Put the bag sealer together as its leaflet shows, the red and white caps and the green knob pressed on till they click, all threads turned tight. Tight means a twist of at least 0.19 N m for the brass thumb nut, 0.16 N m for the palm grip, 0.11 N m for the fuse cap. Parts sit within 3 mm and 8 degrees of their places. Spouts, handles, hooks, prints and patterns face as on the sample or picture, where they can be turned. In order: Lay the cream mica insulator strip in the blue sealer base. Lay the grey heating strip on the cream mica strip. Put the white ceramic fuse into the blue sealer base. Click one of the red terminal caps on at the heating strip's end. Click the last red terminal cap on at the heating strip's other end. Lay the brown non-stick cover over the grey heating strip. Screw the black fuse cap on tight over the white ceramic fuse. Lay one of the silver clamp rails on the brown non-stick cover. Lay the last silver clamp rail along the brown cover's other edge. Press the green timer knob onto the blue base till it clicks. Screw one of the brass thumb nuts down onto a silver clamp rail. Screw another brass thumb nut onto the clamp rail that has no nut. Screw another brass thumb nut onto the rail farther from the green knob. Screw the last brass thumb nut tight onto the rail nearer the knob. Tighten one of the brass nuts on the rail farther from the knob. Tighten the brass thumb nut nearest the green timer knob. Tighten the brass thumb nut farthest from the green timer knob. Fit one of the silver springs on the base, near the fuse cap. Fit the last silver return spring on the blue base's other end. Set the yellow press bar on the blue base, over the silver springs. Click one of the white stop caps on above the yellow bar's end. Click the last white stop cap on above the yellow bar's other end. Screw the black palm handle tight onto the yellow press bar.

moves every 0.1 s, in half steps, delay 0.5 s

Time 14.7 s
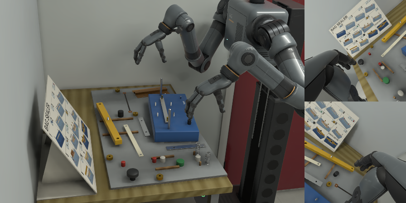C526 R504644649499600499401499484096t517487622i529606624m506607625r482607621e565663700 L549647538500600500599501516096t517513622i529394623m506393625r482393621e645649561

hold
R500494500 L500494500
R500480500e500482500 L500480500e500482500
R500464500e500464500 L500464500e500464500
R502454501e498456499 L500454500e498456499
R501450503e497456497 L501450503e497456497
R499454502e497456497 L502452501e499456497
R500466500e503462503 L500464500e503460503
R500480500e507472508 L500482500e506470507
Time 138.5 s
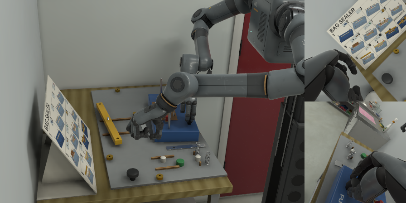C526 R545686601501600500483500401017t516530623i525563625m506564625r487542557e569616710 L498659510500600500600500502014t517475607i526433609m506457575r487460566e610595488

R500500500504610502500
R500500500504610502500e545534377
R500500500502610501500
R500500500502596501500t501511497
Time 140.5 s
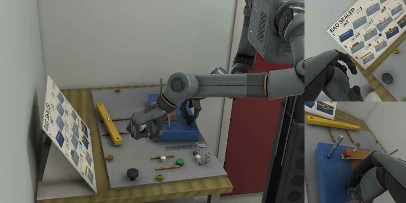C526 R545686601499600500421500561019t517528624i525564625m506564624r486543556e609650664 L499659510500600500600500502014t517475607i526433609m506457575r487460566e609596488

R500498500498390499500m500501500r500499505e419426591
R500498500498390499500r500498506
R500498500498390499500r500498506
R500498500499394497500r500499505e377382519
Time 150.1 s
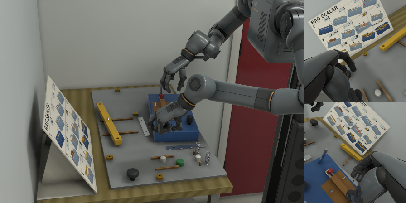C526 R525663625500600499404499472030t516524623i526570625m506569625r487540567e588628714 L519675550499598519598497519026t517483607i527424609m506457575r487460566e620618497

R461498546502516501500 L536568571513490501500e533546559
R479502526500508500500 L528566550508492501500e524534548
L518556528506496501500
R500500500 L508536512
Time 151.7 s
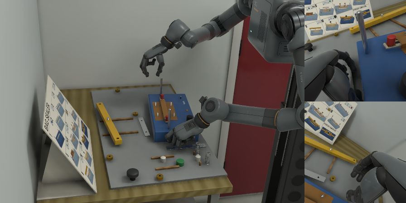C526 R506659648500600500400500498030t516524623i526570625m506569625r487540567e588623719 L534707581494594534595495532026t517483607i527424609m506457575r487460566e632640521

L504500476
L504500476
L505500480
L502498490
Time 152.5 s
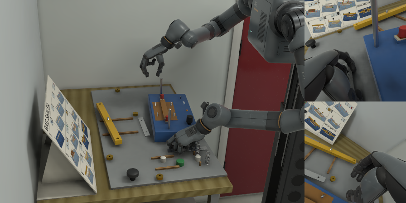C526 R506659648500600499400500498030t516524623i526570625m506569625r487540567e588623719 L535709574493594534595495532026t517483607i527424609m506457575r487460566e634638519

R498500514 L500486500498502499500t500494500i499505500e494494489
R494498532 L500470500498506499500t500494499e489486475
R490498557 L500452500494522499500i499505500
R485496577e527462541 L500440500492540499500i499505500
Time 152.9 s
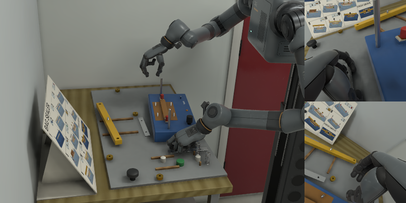C526 R506659648500600499400500498030t516524623i526570625m506569625r487540567e588623719 L535708574493594534595495532027t517484608i527424609m506457575r487460566e635638518

R482496593 L500436500489550500500t500499500
R480496597 L501438498488554501500t500499500
R482498597 L503444497488556501500t500498500
R482496597 L506450496488556501500t500500499i500502499
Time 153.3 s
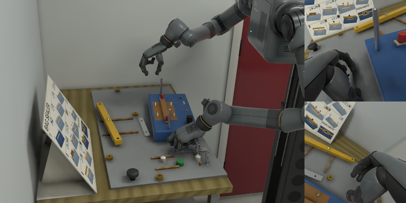C526 R505658653500600499400500498030t516524623i526570625m506569625r487540567e590621721 L536704574495594533596495528020t517479608i526428609m506457575r487460566e634636516

R481498599 L508458497489554504500t501496499i500506498m500500498r500500498
R481500599 L509466495490554507500t500499500i500501500m500499500r500500501
R482500597 L510484493490556507500t500496500i500503499m500500498r500500499
R482502593e510462516 L512504492490556507500t499500501i500496501m500500501r500500501
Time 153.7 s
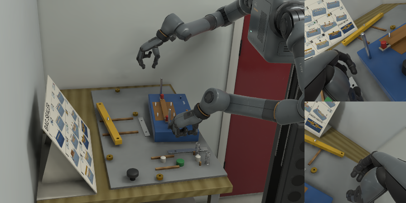C526 R501658673500600499400500498030t516524623i526570625m506569625r487540567e597613730 L536690574505597524600497491016t517477607i526433609m506457575r487460566e624624501

R486506575 L510526493492554507500i500497501
R489506554 L507544494494554508500
R494504528 L505556498493554510500t500501500
L503562499495552511500
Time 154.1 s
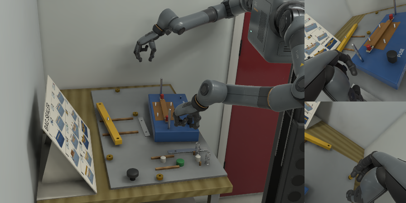C526 R497657698500600499400500498030t516524623i526570625m506569625r487540567e604602736 L538682572509599510584498446012t518474607i526436608m506456574r487460566e610603490

L503556499496544509500
L501542498498532505500
L502522501498518504500e472494509
L500506500
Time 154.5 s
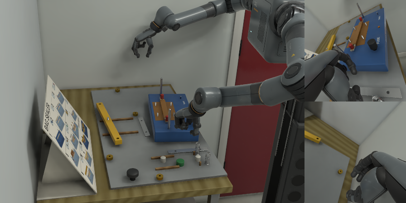C526 R494659710500600499400500498030t516524623i526570625m506569625r487540567e604598738 L540689571505600503560499420013t517474608i526433609m506457575r487460566e604599490

L502500501500500500500
hold
hold
hold
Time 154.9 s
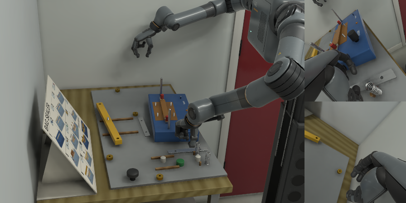C526 R494659710500600500400500498030t516524623i526570625m506569625r487540567e604598738 L540700571499600499534499406013t517475608i526433609m506456575r487460566e593599493

L498514499501500498500
L500528500
L500532500
L500530500
L500520500
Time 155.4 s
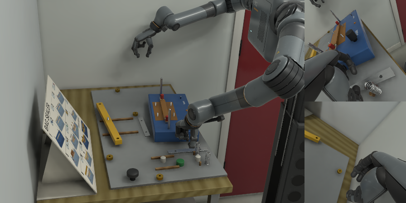C526 R494659710500600500400500498030t516524623i526570625m506569625r487540567e604598738 L540700571499600499534499406013t517475608i526433609m506456575r487460566e592598493

L501510498
L500504500
hold
hold
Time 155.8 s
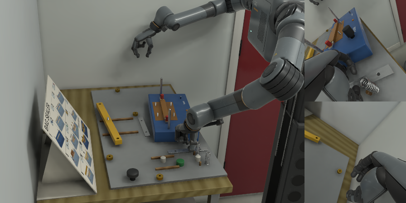C526 R494659710500600500400500498030t516524623i526570625m506569625r487540567e604598738 L540705571500600499534499406013t517475608i526433609m506456575r487460566e591601495

hold
Lt500495500i499505500
hold
Li499505500
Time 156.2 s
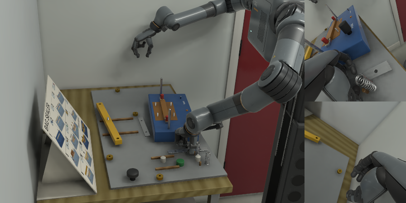C526 R494659710500600500400500498030t516524623i526570625m506569625r487540567e604598738 L540708571500600499534500406013t517475608i526433609m506456575r487460566e590603495

Li499505500
Lt500501500i499505500
Li500502498
Lt501498498i500503497m500500497r500500498
Lt502495497i500504496r500500497
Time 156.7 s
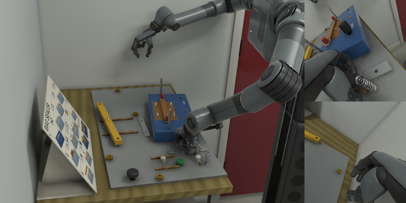C526 R494659710500600500400500498030t516524623i526570625m506569625r487540567e604598738 L540708571500600499534499406007t517471608i525437609m506456575r487460566e590603495

R500500500 Lt501495498i500504498m500500497
Lt501494498i500506498m500500497r500500497
Lm500500497r500500497
Li499507498m500500497
Lm500500497r500500497
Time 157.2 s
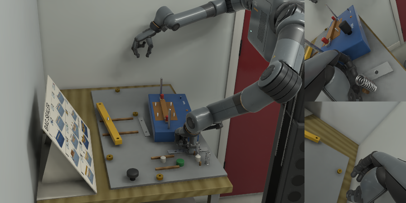C526 R494659710500600500400500498030t516524623i526570625m506569625r487540567e604598738 L540708571500600499534499406007t517472608i525439609m506456574r487460566e590603495

hold
L500492500t501493497m500500497r500499497
L500474500
L500448500500502500500m500500497r500499498
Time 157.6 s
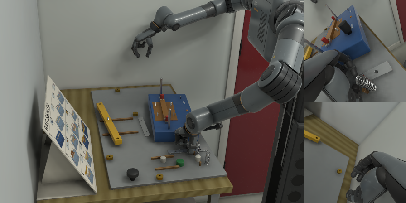C526 R494659710500600500400500498030t516524623i526570625m506569625r487540567e604598738 L540708571500600499534499406007t517471608i525439609m506456570r487460562e590603495

L499420502500508500500
L499404508500516500500
L498396514500524500500m500499499r500499499
L495400526501532498500
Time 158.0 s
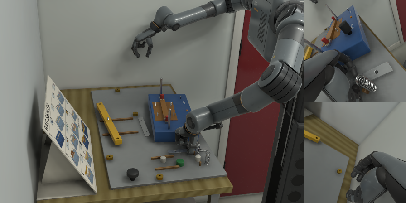C526 R494659710500600500400500498030t516524623i526570625m506569625r487540567e604598738 L540707571500600499534499406007t517471608i525440610m506456566r487459559e591601495

L493408539501540498500
L492422551501544498500
L491442559501546498500
L488464565501548498500
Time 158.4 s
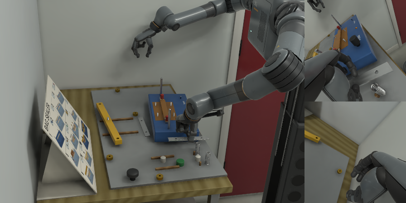C526 R494659710500600500400500498030t516524623i526570625m506569625r487540567e604598738 L539689572499600499526500403007t517471608i525440610m506456564r487458557e589586492

L485482568500546500500
L486494570500546500500
L486504569500546500500e432528563
L487512567500546500500e435530571
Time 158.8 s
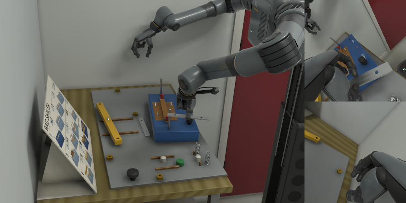C526 R494659710500600500400500498030t516524623i526570625m506569625r487540567e604598738 L538672579499600500500500400007t517471608i525440610m506455564r486458556e584580493

L488520565500544500500e440534578
L488526565500544500500e447532583
L489530563500546500500
L487532562499546502500
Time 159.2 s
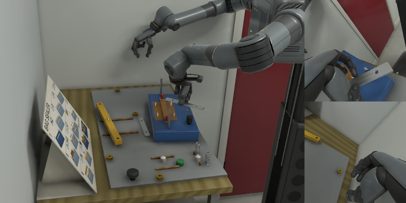C526 R494659710500600500400500498030t516524623i526570625m506569625r487540567e604598738 L535667596499600500461500408007t517471608i525439610m506455564r486458556e566587507

L487536562499544502500
L488540560499544502500
L488544560500546500500
L491542553502540501500
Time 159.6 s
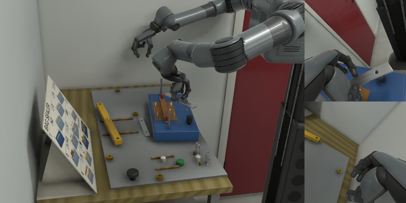C526 R494659710500600500400500498030t516524623i526570625m506569625r487540567e604598738 L533671608500600500435500424007t517471608i525440610m506455564r486458556e556592521

L494538541501532503500
L496526524499522502500
L498510510
hold
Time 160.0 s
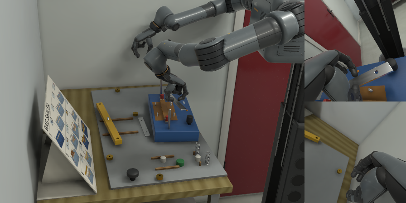C526 R494659710500600500400500498030t516524623i526570625m506569625r487540567e604598738 L530680624499600500411499455007t517471608i525439610m506455564r486458556e549601550

hold
hold
L500500500
L500502500
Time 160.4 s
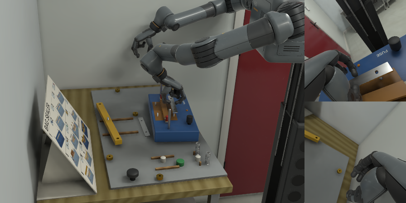C526 R494659710500600499400500498030t516524623i526570625m506569625r487540567e604598738 L529687632500600500403500475007t517471608i525439610m506455564r486458556e550605563

L502508501
L504514500
L503512499501500498500
L500508500
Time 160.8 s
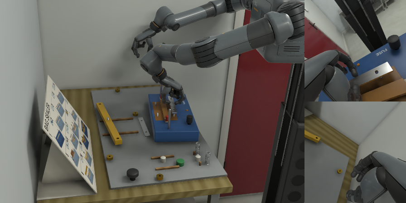C526 R494659710500600500400500498030t516524623i526570625m506569625r487540567e604598738 L528687632499600500403499475007t517471608i525439610m506455564r486457556e550605563

L500506500
L500508500t501494498i499507496
L500508500
L500508500499500502500e498496504
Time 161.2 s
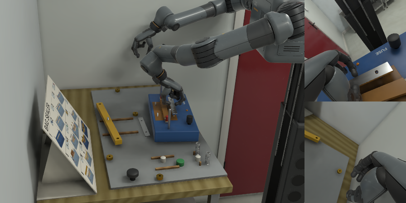C526 R494659710500600499400500498030t516524623i526570625m506569625r487540567e604598738 L529689632499600500403499475007t517471608i525439610m506455564r486458556e550606563

L502508501497500512500
L504506500497500521500
L505504498499500526500
L505504498500500524500
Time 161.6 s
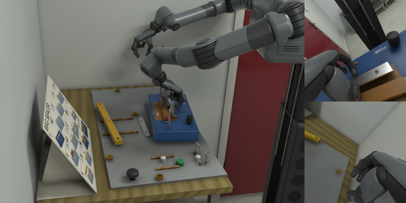C526 R494659710500600500400500498030t516524623i526570625m506569625r487540567e604598738 L529691632500600501403500475007t517471608i525440610m506455564r486458556e551607565

L503502499500500515500
L500500500
hold
hold
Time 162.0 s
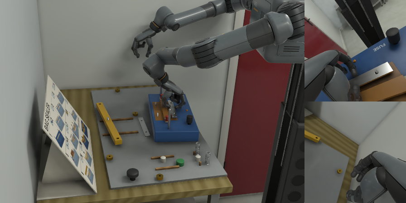C526 R494659710500600499400500498030t516524623i526570625m506569625r487540567e604598738 L529693632492600499404492475007t517471608i525440610m506455564r486458556e550605563

Rt500499500i500502500
Rt500492502i501510502m500491494
Rt500479502i502523502m500479478
Rt501469499i503527500m500477463
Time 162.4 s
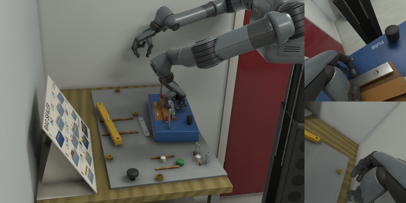C526 R494659710500600500400500498030t516524623i526570625m506569625r487540567e604598738 L529693632480598499405480475007t517472608i525440610m506455564r486458556e549604558

Rt501472497i503525497m500485462
Rm500496475
Rm500498489
Rt500497499m500499494
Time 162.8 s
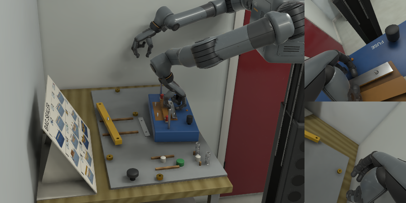C526 R494659710500600500400500498032t516522624i526573625m506567624r487540567e604598738 L529693632480598499405480475007t517472608i525440610m506455564r486458556e549604558

Rm500499496
Rt500504501i499491501 Lt501497499i500503498
Rt500510502i499485501 Lt501500500i500501500
Rt500515501i499486499 Lt500501500i500499500
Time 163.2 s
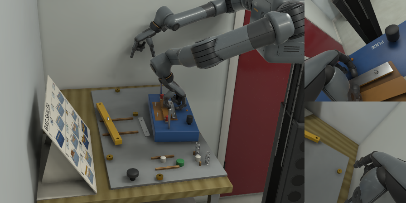C526 R494659710500600500400500498068t517490623i529603624m506545581r487540567e604598738 L529693632480598499405480475007t517472608i525440610m506455564r486458556e549604558

Rt500515496i499488493 Lt500502500i500498500
Rt500511493i499488486 Lt500503500i501495500m500500501r500500501
Rt500511486i499489486 Lt500502500i500495500m500501505r500501505
Rt500510489i500497495 Lt500500499m500502507r500503506
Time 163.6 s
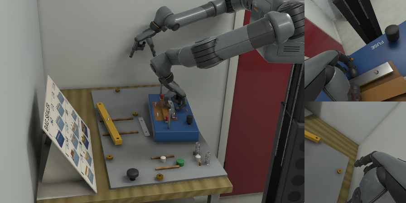C526 R494659710500600500400500498069t517488622i529603624m506544575r487540567e604598738 L529693632480598499405480475007t517472608i525440609m506455564r486458556e549604558

Rt500509498i499495500m500500498r500500499 Lm500501507r500502507
Rt500500498i500499498m500500499r500499500 Lm500500506r500501505
Rt500500499i500500499r500499500 Lm500499504r500500504
Rt501510497i500491498m500500499r500500499 Lm500499503
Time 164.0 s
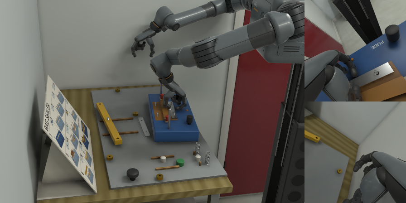C526 R494659710500600500400500498039t517507619i527580615m506544575r487540567e604598738 L529693632480598499405480475011t517474608i525437610m506455564r486458557e549604558

Rt500499498i500500499m500500501r500501500
Rt500501500i500499499
Rt499496498i500504499r500500501
Rt500499498
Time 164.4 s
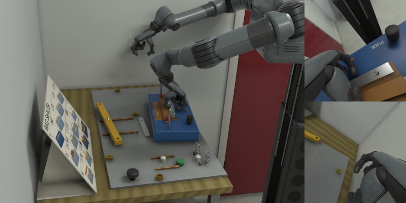C526 R494659710500600500400500498028t517516613i527576612m506544574r487540566e604598738 L529693632480598499405480475012t517474607i526434610m506457572r487460564e549604558

hold
R502502490500496500500 L500490500500498500500
R503506475500488500500 L500474500
R504512452500476500500 L496454489501484498500
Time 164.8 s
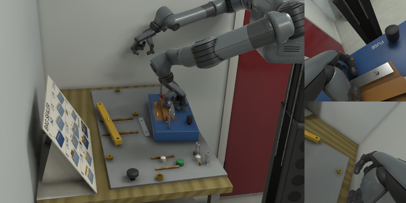C526 R494659710500600500400500498026t517517610i526574610m506544575r487540566e604598738 L529693632480598499405480475012t517474607i526434610m506456575r487460566e549604558

R504520427498464499500 L491438472500460496500e492464439
R506526408496456498500 L483436455501442494500i500500499e498460418
R506526400498452499500 L476444445502434495500e506464410
R509528399498450499500 L476454441504430495500
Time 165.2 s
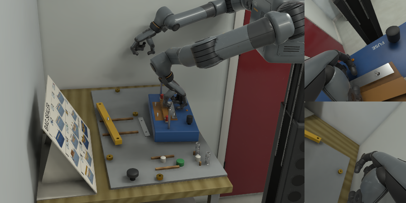C526 R494660708500600500400500494027t517516608i527576609m506544575r487540567e604598738 L529691632480598499405480474012t517474607i526434610m506456575r487460566e548603557

R508528400496450498500 L477460439504428495500
R509530403496452498500 L478466437504430495500
R509534403499452497500 L476468436504430495500
R507536402499450497500 L474472436506430496500e544472421
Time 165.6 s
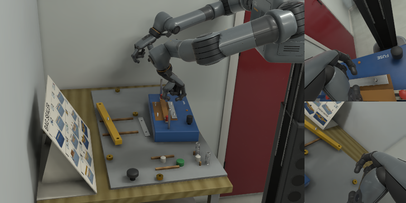C526 R495664692501600498405500468027t517516608i527576609m506544575r487540567e601600736 L526679625484598493418483445012t517474607i526434609m506456575r487460566e547597546

R507534402497450497500 L474474436506430496500e545468430
R507536402497452497500 L475476434505428498500
R508540405499452497500 L477478435505428498500
R507544407498452499500 L477478435506430501500
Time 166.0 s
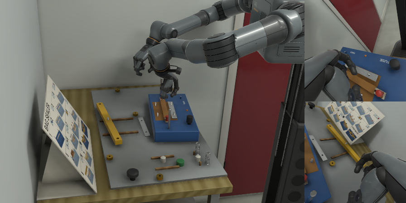C526 R497672667503600498427501431027t517516608i527576609m506544575r487540567e589608730 L521669609493599490465488407012t517474607i526434609m506456575r487460566e555589521

R506546408498452499500 L478478433505430502500
R507552411501454498500 L478480433506430501500
R506560415501454498500 L475484434505428502500
R505562432501462498500 L477490439505436502500
